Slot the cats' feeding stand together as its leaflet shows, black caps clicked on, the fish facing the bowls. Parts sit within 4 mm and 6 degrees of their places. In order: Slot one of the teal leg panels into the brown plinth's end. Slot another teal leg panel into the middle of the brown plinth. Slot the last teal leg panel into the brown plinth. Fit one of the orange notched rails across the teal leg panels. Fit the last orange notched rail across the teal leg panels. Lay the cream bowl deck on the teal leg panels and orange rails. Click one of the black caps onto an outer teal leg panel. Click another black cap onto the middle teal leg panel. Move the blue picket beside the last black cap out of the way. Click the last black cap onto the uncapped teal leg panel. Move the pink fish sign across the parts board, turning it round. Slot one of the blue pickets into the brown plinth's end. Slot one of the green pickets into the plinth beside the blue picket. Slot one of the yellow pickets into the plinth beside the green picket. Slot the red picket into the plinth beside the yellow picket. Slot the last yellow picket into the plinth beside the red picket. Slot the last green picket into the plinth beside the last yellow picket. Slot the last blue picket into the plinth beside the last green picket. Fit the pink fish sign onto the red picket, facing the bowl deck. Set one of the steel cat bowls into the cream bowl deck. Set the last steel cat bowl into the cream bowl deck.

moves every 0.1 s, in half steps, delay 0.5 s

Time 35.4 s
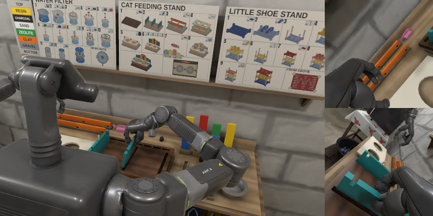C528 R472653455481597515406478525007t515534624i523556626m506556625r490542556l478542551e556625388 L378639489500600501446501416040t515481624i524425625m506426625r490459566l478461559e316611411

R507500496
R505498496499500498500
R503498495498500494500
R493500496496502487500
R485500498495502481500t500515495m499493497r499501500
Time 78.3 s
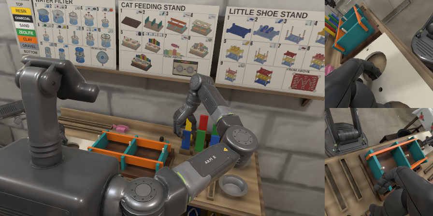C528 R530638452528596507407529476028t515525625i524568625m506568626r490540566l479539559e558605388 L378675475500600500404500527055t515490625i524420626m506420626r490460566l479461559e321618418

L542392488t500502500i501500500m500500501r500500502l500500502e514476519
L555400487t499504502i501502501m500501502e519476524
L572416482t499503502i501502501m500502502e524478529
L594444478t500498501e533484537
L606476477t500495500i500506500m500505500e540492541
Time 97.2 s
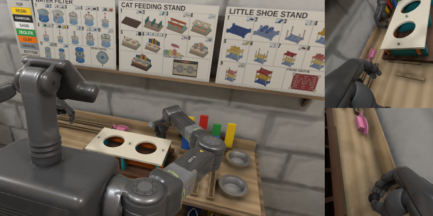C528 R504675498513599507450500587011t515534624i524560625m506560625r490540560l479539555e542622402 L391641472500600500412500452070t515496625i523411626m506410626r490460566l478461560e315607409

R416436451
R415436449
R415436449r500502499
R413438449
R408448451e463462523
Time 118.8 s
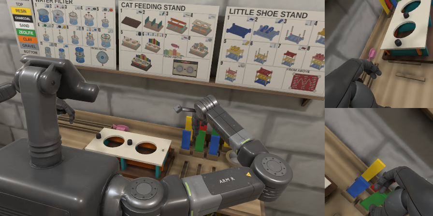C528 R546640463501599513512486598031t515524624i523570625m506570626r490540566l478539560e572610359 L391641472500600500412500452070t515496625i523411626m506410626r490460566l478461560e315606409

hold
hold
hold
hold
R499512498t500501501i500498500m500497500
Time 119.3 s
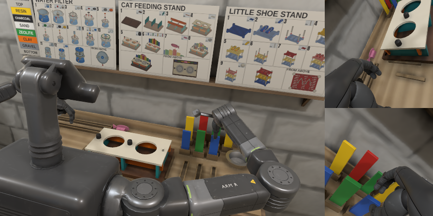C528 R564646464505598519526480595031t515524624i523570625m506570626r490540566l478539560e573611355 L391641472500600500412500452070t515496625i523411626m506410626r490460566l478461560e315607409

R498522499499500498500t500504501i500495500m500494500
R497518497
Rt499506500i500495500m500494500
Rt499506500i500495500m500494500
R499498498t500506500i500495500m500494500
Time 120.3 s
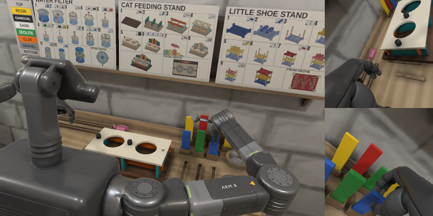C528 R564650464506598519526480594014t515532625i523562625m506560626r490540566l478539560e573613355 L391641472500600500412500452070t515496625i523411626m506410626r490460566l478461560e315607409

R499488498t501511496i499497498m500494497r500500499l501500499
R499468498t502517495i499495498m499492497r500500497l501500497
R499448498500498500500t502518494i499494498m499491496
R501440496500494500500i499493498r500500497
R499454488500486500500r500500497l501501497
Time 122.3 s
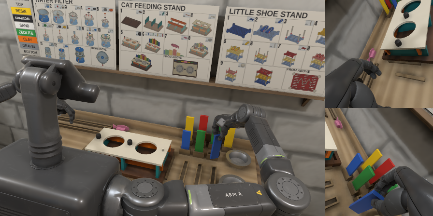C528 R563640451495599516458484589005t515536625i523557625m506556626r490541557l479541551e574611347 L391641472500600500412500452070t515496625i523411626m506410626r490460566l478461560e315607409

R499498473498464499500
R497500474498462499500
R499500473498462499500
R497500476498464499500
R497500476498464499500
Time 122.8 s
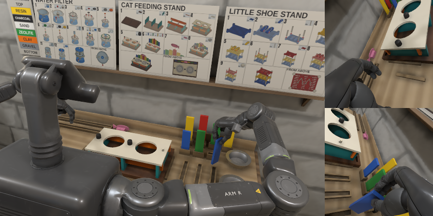C528 R563641444491599513431485571005t515536625i523557625m506556626r490543556l478542551e574612349 L391641472500600500412500452070t515496625i523411626m506410626r490460566l478461560e315607409

R495502474498464499500
R490508480498468501500
R484516488498476501500
R486516494498486499500
R491506496
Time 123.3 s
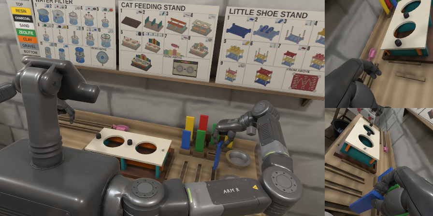C528 R562641438489599508411487544005t515536625i523557625m506556626r490543556l478542551e573612354 L391641472500600500412500452070t515496625i523411626m506410626r490460566l478461560e315607409

R497500497500498500500
hold
hold
R498496499501494498500
R496496499501486498500
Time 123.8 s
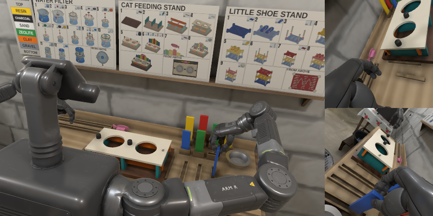C528 R560645435488599504405488527005t515536625i523557625m506556626r490543556l478542551e572613357 L391641472500600500412500452070t515496625i523411626m506410626r490460566l478461560e315607409

R496500499501488498500
R498508499
R499514498t500516494
R501516498501500502500
R509514495503500510500
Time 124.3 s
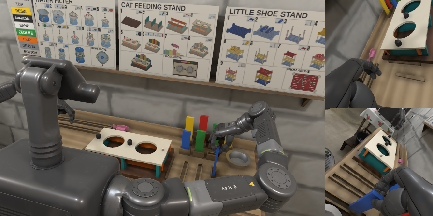C528 R559644435489599504403488522005t515536625i523557625m506556626r490543556l478542551e572613358 L391640472500600500412500452070t515496625i523411626m506410626r490460566l478461560e315607409

R519512493505500517500e499508496
R530512490509500525500e499508498
R536512488510500530500
R538512487509500533500
R532510489509500531500
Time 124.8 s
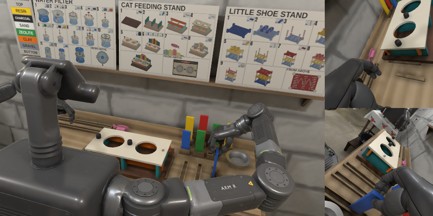C528 R560648435487599505403486520005t515536625i523557625m506556626r490543556l478542551e572615359 L391641472500600500412500452070t515496625i523411626m506410626r490460566l478461560e315607409

R519506493505500519500
hold
hold
hold
hold
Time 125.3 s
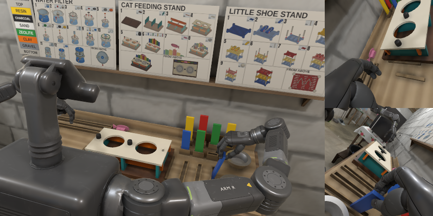C528 R567651433462592512410460518005t515536625i523557625m506556626r490543556l478542551e571619361 L391641472500600500412500452070t515496625i523411626m506410626r490460566l478461560e315607409

R499496498t500512496i500495498m500494497
Rt500504499i500498500m500498499
R499494498t500499500i500501500m500501500
R499488498t500499500i499501500
R499472498t500499500i499502500m500502500
R499458502501502498500t500498500i500503500m500502500
R499468519504512491500t500495500i500506500m500507500r500499501l500499501
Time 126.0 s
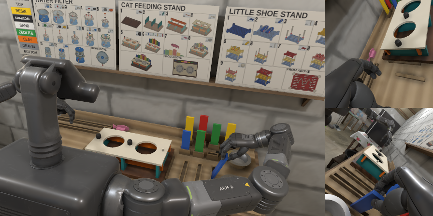C528 R568651433459590513411457518005t515536625i524557625m507556626r490543556l478542551e571619361 L391641472500600500412500452070t515496625i523411626m506410626r490460566l478461560e315607409

R499492535507522481500t500490499i501511500m500511499r500499502
R500512544510528476500m500510499r500498506l500499504
R500522546512528474500i500505500r500499504l501499504
R500526546512528474500t500497500r500499507l501499506e507496473
R499526548512530474500
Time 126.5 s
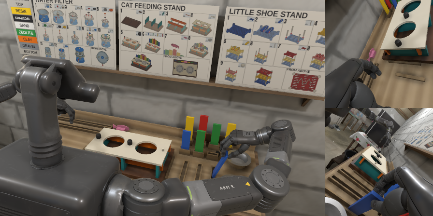C528 R568646433460591514411458519011t515533625i523560625m507559626r490543556l478542551e571617361 L391641472500600500412500452070t515496625i523411626m506410626r490460566l478461560e315607409

R499526548512530474500r500499504l500499504
R498528546512530474500r500500502l500500502
R500528546512530474500
R501528548512530474500
R499530550511528472500t500501500
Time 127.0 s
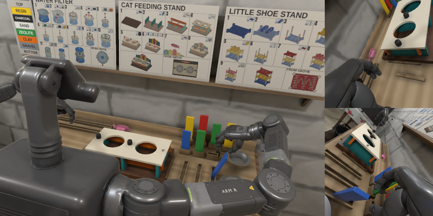C528 R569650446485595528411475538031t515524624i523569625m507570625r490541563l479540556e573617355 L391641472500600500412500452070t515496625i523411626m506410626r490460566l478461560e315607409

R497530549512528474500
R497534549512528474500
R498538546510528476500
R499544534507520481500
R497546519505512488500e494506516
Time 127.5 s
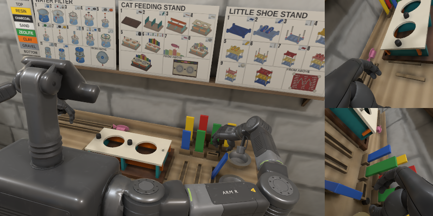C528 R571658459516592537420490559031t515523624i523569625m507570625r490541566l479539559e573618354 L391640472500600500412500452070t515496625i523411626m506410626r490460566l478461560e315607409

R500532506
hold
hold
hold
R498510499t500503500i500498500m500498500
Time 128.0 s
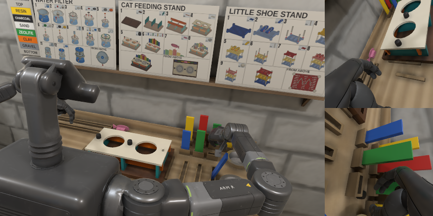C528 R571668470541584537433500574030t515524624i523569625m507570625r490541566l479539559e571619359 L391641472500600500412500452070t515496625i523411626m506410626r490460566l478461560e315607409

R497520497502500499500t500505500i500495500m500496500
R497526497m500496500
R499520496t500504500i500495500m500495500
R499512498t500504500i500495500m500495500
Rt500504500i500495500
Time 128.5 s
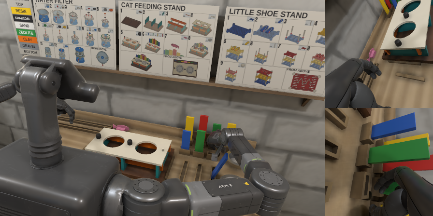C528 R571671471542583537434500575030t515524624i523569625m507569625r490541566l479539559e571620359 L391641472500600500412500452070t515496625i523411626m506410626r490460566l478461560e315607409

Rt500504500i500495500m500495500
Rt500504499i500498499m500498499
Rt502515495i499494497m499494497r500500498l500500498
Rt503525491i498490496m499490495r500500497
Rt503526490i498488496m499489495l501500497
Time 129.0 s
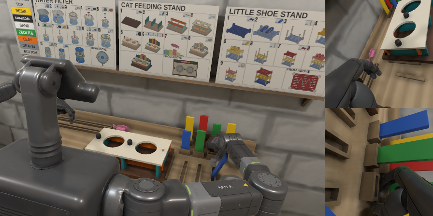C528 R571676470542582538434499575017t515530625i523562626m507563625r490541566l479539559e571622359 L391641472500600500412500452070t515496625i523411626m506410626r490460566l478461560e315607409

Rt503525490i498487496m499488495r500500497
Ri498486495r500500497l501501498
R499486498l501501498
R499464498r500500497l500500498
R497438488l500500498
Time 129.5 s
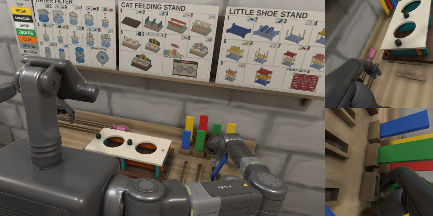C528 R571676470542582538434500575013t515533624i523561625m506561625r490541563l478539557e571622359 L391641472500600500412500452070t515496625i523411626m506410626r490460566l478461560e315607409

R493420473
R488408458r500501497l500501498
R486404448
R476408444
R462416446500502500500r499501499l500501499
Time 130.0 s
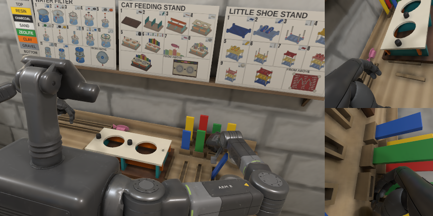C528 R571670470542582538434500575012t515533624i523561625m505561625r490540559l479540554e572620358 L391641472500600500412500452070t515496625i523411626m506410626r490460566l478461560e315607409

R440434454500504500500
R414460466498508501500e501482496
R397482474498510501500
R391492480500510500500
R389496483500510500500
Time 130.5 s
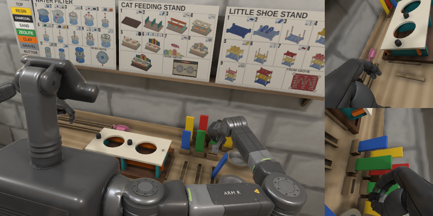C528 R565647457543582538434499575012t515533624i523561625m505561625r490541557l479541552e574613346 L391640472500600500412500452070t515496625i523411626m506410626r490460566l478461560e315607409

R390498485501510502500
R392498484501510502500
R391500482498510501500e480496578
R391500482498510501500e474492586
R392498484500510500500t503524491i497485494m501491496r500501499
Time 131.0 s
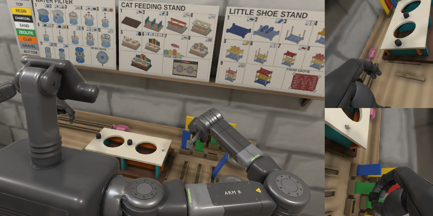C528 R540642451546582534440500580011t515534624i524561625m505559624r490542556l478542551e574611350 L391641472500600500412500452070t515496625i523411626m506410626r490460566l478461560e315607409

R411508485500508500500
R441524489
R473528493501502502500
R493516496501502502500
hold
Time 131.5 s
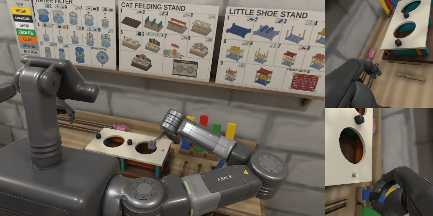C528 R513642447548582530448499585011t515534624i524561625m505559624r490542556l478542551e568610370 L391641472500600500412500452070t515496625i523411626m506410626r490460566l478461560e315606409

hold
hold
R501500496505500495500
R500502494510500491500
R500504494
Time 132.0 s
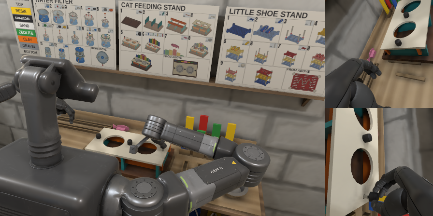C528 R504646445549582529450499587011t515534624i523561625m506560624r490543556l478542551e564612377 L391641472500600500412500452070t515496625i523411626m506410626r490460566l478461560e315606409

R501504496
R501502498
R499502498
R499504498
R501506498
R501508498
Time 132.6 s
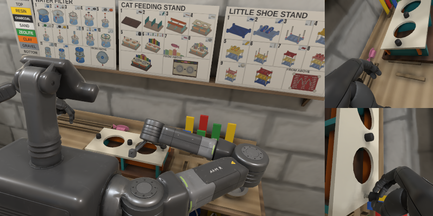C528 R504647445552579532450497587011t515534624i523561625m506560624r490543556l478542551e564613378 L391641472500600500412500452070t515496625i523411626m506410626r490460566l478461560e315606409

R501510496
R501508496
R501504498
R501502498
hold
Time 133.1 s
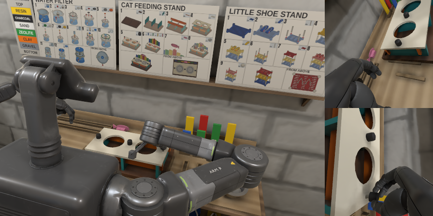C528 R504649445552579532450497587011t514534624i523561625m506560624r490543556l478542551e564614378 L391641472500600500412500452070t515496625i523411626m506410626r490460566l478461560e315606409

hold
R501498498t501512496i499492497m500495498
Rt501500500i500500501m500499500
R501496498t500499500i500501500m500501500
R501494498t500499500i499502500m500502500
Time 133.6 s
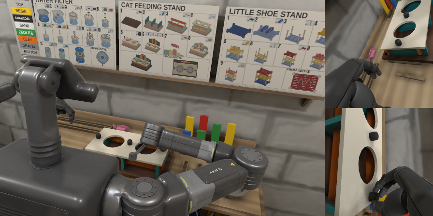C528 R504650445552579532450497587012t514534624i523561625m506560625r490543556l478542551e564615377 L391641472500600500412500452070t515496625i523411626m506410626r490460566l478461560e315606409

R502494499497500505500t500499500i499502499m500503500
R502492499492500510500t500498500i500502500m500503500
R504492501489500520500t500491500i500507500m500508501r500500503l500498502
R506492500485500527500t500492500r500499504l501498503
R507494502481500530500t500495500i500504500r500498507l501498506e517490472
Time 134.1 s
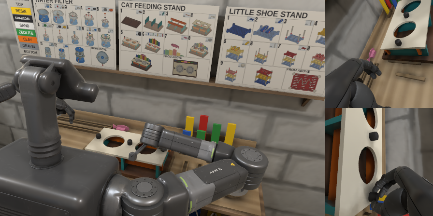C528 R504650445552579532450497587015t515532624i524563626m506561625r490543556l478542551e564615377 L391641472500600500412500452070t515496625i523411626m506410626r490460566l478461560e315607409

R507494502480500533500
R507496502480500533500r500501504l500499503
R507496502480498533500r500500502l500500502
R507496502480498533500r500500502l500500502
R507496502482500532500
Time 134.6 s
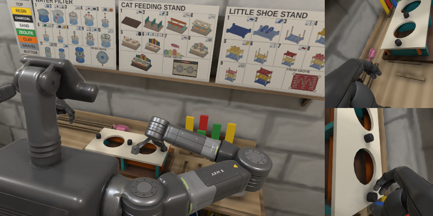C528 R505649445539589524450498587030t514524624i523570626m506569625r490542559l478540553e567613373 L391641472500600500412500452070t515496625i523411626m506410626r490460566l478461560e315607409

R507500502485500527500
R504500501489500520500r500499501
R502500499494500510500
hold
hold
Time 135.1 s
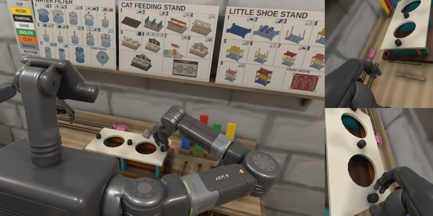C528 R505649446512599507450500587031t514524624i523570626m506570626r490541565l478539559e569614368 L391641472500600500412500452070t515496625i523411626m506410626r490460566l478461560e315607409

hold
R501500496t501505500i500494500m500494500
R502502493
R502502493498500501500i500494500m500494500
Rt500504500i500494500m500494500
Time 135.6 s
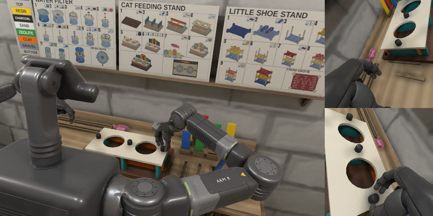C528 R505649446500600500450500587031t514524624i523570626m506570626r490540566l478539559e569615368 L391641472500600500412500452070t515496625i523411626m506410626r490460566l478461560e315607409

R500498500500500500500t500504500i500494500m500494500
Ri500493499m500500499
Rt500501500i500498499m500498499
R501500496t501511497i499495498m500494497r500500499l501500499
Rt502521492i498490496m500489495r500500497l501500497
Rt502520493m500490496
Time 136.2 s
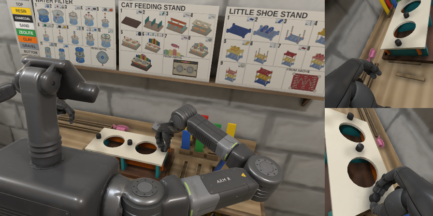C528 R505650445500600500450500587016t515530624i524561626m506562626r490540566l478539559e569615367 L391641472500600500412500452070t515496625i523411626m506410626r490460566l478461560e315607409

Ri498489497m500489496r500500497
Ri498489496m499489496r500500497l501500498
Rt502519493i498488496l501501498
R501498498t503522491i498487495m499488494r500500497l500500498
R500498500499500498500t503525490i497486495m500487494r500500497l500500498
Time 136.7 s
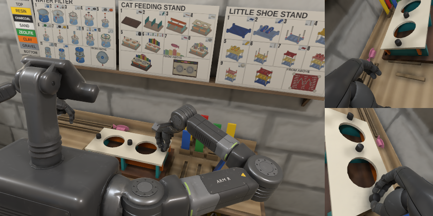C528 R505650445500600500450500587012t515533624i524560625m506561625r490540563l479539557e569615367 L391641472500600500412500452070t515496625i523411626m506410626r490460566l478461560e315607409

R500502500t503526490m500486494l500500498
R499510498r500501498l500501498
R501516498r500501498
R501520498500500500500
R503522497
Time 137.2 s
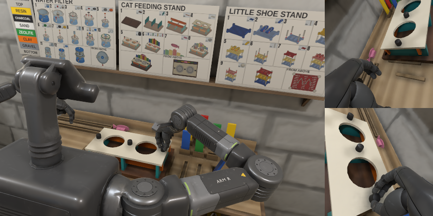C528 R505650446501600500450501587012t515533624i524559625m506560625r490540560l479539554e569615367 L391641472500600500412500452070t515496625i523411626m506410626r490460566l478461560e315607409

R503524497r499501499l500501499
R503524497
R503522497
R503516497r500502499
R503508497
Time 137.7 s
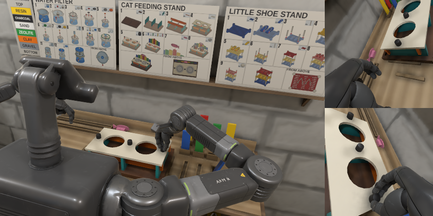C528 R505651446501600501450499587012t515532624i524559625m507559625r490541557l479540552e569616367 L391641472500600500412500452070t515496625i523411626m506410626r490460566l478461560e315607409

R503502497
R503498497
R501494498
R501492498
hold
hold
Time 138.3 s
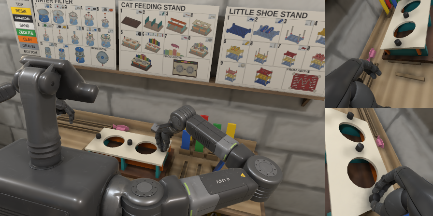C528 R505650446501600500450500587012t515532624i524559626m507559625r490543556l478541551e569615367 L391641472500600500412500452070t515496625i523411626m506410626r490460566l478461560e315607409

R499492498
R499492498
hold
hold
hold
Li500499500m500501500
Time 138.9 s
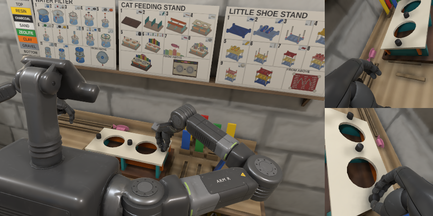C528 R505650446501600500450501587012t515532624i524559626m507560626r490543556l478541551e569615368 L391641472500600500412500452070t515496625i523411626m506410626r490460566l478461560e315607409

Lt500504500i498495500m499513497
Lt500510500i495489500m499534481
Lt500514499i493486498m499541463
Lt500512498i494490497m500532458
Li498495498m501514471
Li498497499m501504488
Lm501501494
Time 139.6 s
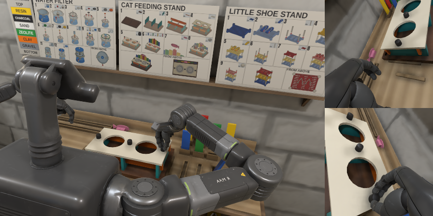C528 R505649446501600500450500587012t515532624i524559626m507560626r490543556l478541551e569615368 L391641472500600500412500452070t515500625i521405626m506425621r490460566l478461560e315607409

Lm500500495
hold
hold
hold
hold
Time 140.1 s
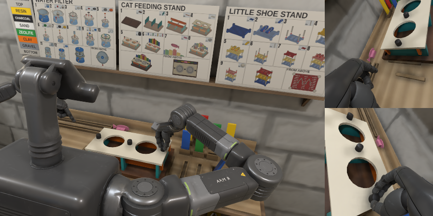C528 R505649446501600500450500587012t515532624i524559626m507560626r490543556l478541551e569615368 L391641472500600500412500452071t515512623i515395624m506457579r490460566l478461560e315607409

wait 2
R501498498t501517494i498491496m499491495 L520506513504508501500t500491502i500503501
R501500498t500504499i500498499m500498499 L543514530507516502500t500485502i500509502
R501502498t500499500i500501500m500501500 L567524546511524503500t500483501i500511501
R501498498t500499500i500501500m500501500 L579530555513528503500t500488500i500513500
R501492498t500499500i500502500m500502500 L585532560515530502500t500497500i500511500
R501484498t500498500i500502500m500502500 L585532560516530504500t500497500i500505500e572506572
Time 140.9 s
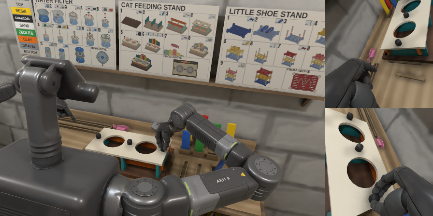C528 R505649446501600500450500587012t515532624i524559626m507560626r490543556l478541551e569615368 L392641473500600501411500454070t515511623i515395624m506457574r490460566l478461560e315607410

R501464496t500494500i500508500m500507500r500499502l500499501 L585532560516532504500i500504500e579506569
R509446493500498500500t500493500i500508500m500508500r500497503l501497503 L585532560516532504500
R540452481500490500500t500495500r500498506l501498505 L585534560515532502500i500502500
R573472465500482500500r500499504l500499503e522488436 L585532562515532502500
R592490456501478502500l500500502 L585530560516530504500
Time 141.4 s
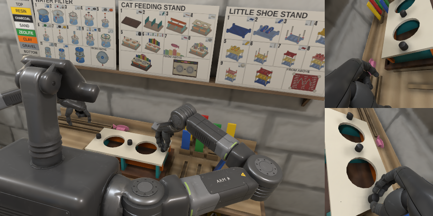C528 R505649446501600500450500587017t515530624i524562626m507562626r490543556l478541551e569615368 L411649488499599511403501477045t515494625i515412625m506457574r490460566l478461560e330608428

R597496454501476502500r500500502l500501503 L585532560516530504500
R595500455498476501500 L578536557515530502500
R590500459498476501500r500500502l500501503 L569540554515526502500
R573498465500480500500r500500502l500500502 L545544535511518501500
R553498473500486500500r500500502 L523544516506510500500
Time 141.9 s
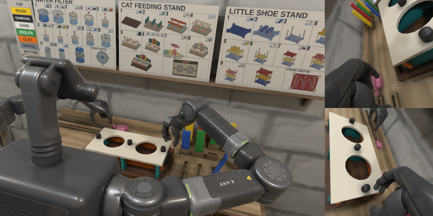C528 R518640440501600501441500581031t515524624i524570626m507570626r490541561l478539555e572611357 L434658505501597524400499505041t515492624i515415625m506457574r490460566l478461560e354613443

R527498484r500500502l501499501 L504528505
hold
R498496499
Rr500500501 L498498499
hold
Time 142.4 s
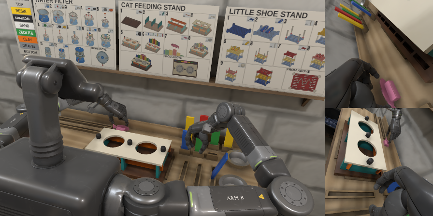C528 R539641431499600501427499569032t515523624i524570626m507570626r490541564l478540559e575612343 L449669516504595532403496524041t515492624i515415625m506457574r490460566l478461560e377619448

hold
L498498499
R496498499 L496498499
L494498500
R496498499
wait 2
